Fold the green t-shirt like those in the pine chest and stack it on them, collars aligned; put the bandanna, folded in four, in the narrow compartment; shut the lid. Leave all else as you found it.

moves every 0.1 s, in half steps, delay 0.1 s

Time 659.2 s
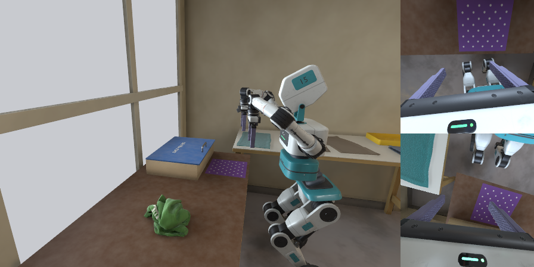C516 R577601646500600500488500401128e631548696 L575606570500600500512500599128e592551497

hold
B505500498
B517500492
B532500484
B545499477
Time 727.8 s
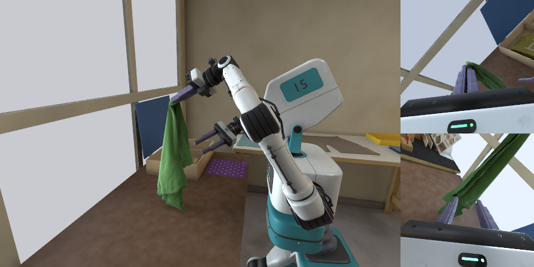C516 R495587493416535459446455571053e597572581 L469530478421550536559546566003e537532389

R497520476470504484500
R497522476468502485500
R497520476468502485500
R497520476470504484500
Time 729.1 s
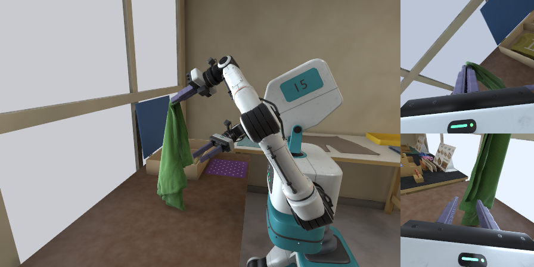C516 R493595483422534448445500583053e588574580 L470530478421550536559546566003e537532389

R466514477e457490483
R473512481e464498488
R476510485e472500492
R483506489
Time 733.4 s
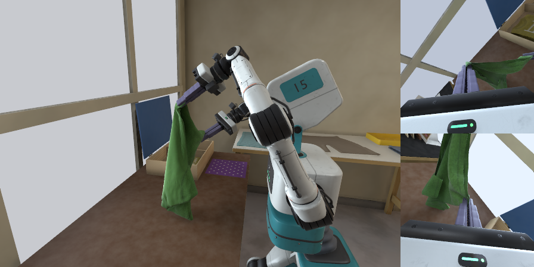C516 R498575501417552480456461581003e595558574 L478530457426561526561547563003e541531378

R519450520523504493500e485472481 L515502468495500495500
R518450516523504493500e485470477 L515502468495498495500
R515450513523506493500e483464471 L518502469495498495500
R516448509523506493500e476464468 L518502469495498495500
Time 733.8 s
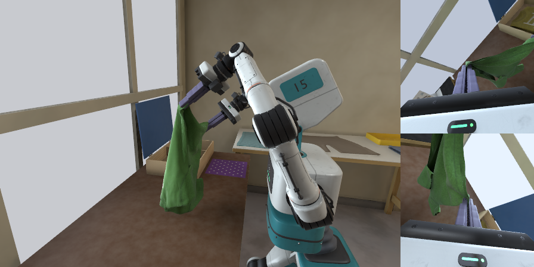C516 R502564505420560492455450574003e592551569 L482531450428565523563547562003e542531374

R515448505521504491500e476462465 L518502471494498493500
R515448501518502488500e485460460 L519504473496498493500
R516446498516502488500 L519504475497498495500
R516444496516502488500 L521504475495500495500
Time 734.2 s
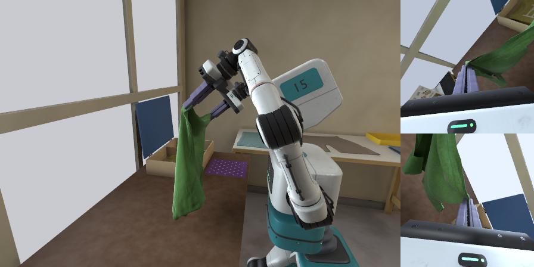C516 R506553506425566503453443567003e588543560 L486532444430569520564546561003e543531371

R516444496516502488500 L523506474494500493500
R516442496516502488500 L523508476496498493500
R515442495516502488500 L525508476496498493500
R515446493514502489500 L524506478495498495500
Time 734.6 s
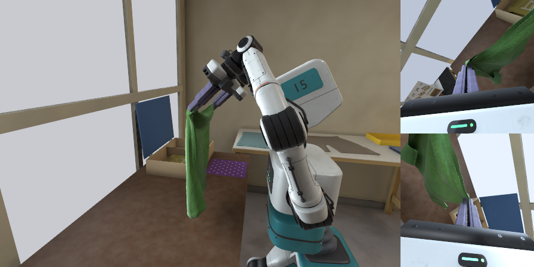C516 R509542505431572511448440561003e586536551 L490533439433572518566546560003e544531369

R509466494 L513502487497500497500
R502488500504500499500
R498500502
R498502500500500500500
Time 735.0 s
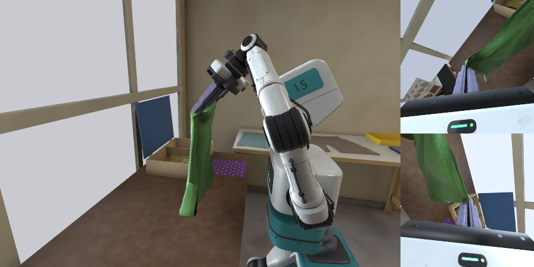C516 R511534504435574517445439558003e585531543 L494534436435574516567545560003e545531368

hold
hold
hold
hold
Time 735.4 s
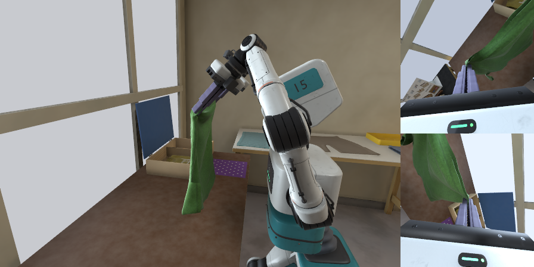C516 R511534504435574517445439558003e585531543 L494534436435575516567545559003e545531368

hold
hold
hold
hold
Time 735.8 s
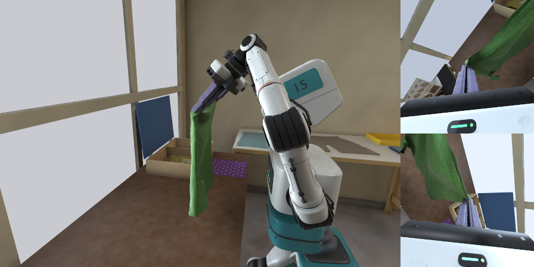C516 R511534504435574517445439558003e585531543 L494534436435575516567545559003e545531368

hold
hold
hold
hold
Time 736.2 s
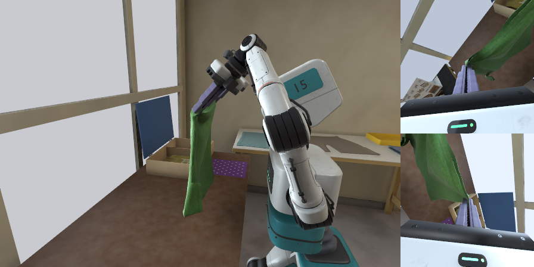C516 R511534504435574517445439558003e585531543 L494534436435575516567545559003e545531368

hold
hold
hold
hold
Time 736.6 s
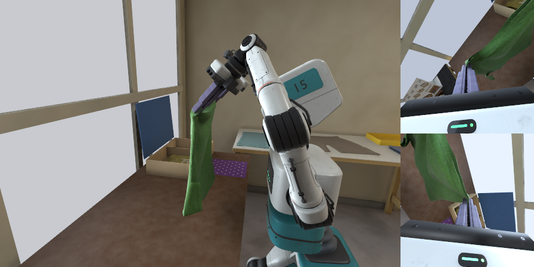C516 R511534504435574517445439558003e585531543 L494534436435575516567545559003e545531368

hold
hold
hold
hold
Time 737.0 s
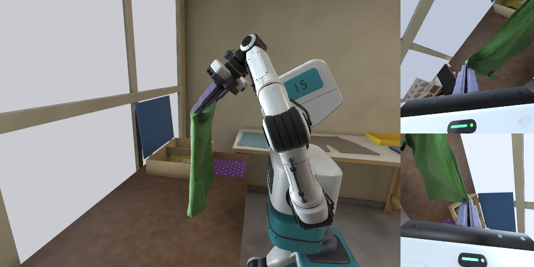C516 R511534504435574517445439558003e585531543 L494534436435575516567545559003e545531368

hold
hold
hold
hold
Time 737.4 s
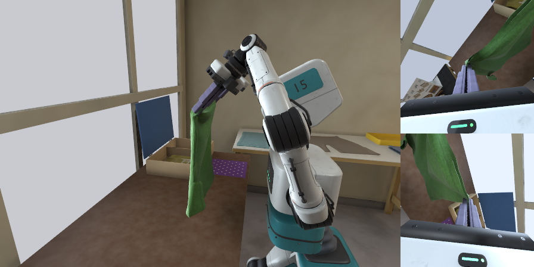C516 R511534504435574517445439558003e585531543 L494534436435575516567545559003e545531368

hold
hold
hold
hold
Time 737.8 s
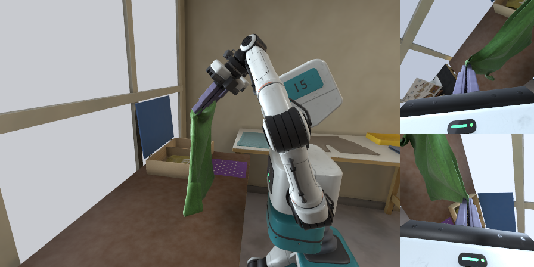C516 R511534504435574517445439558003e585531543 L494534436435575516567545559003e545531368

hold
hold
hold
hold
